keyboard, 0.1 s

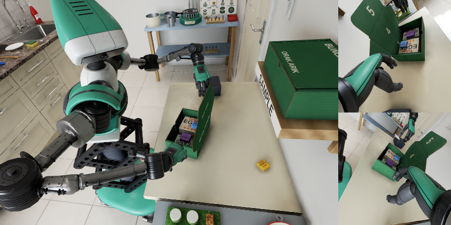R -57 664 416, 5 99 13, 44 -13 89, 54, tips 15 12 125, 24 81 126, 6 81 125, -10 40 66, -21 40 59. L 93 642 833, 0 100 1, -19 -1 98, 54, tips 15 -12 125, 24 -81 126, 7 -81 125, -10 -40 66, -22 -39 59. Base. Camera 784, -8 69 72, 99 11 0

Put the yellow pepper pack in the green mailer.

R> d9 s11 k1 e6 j1
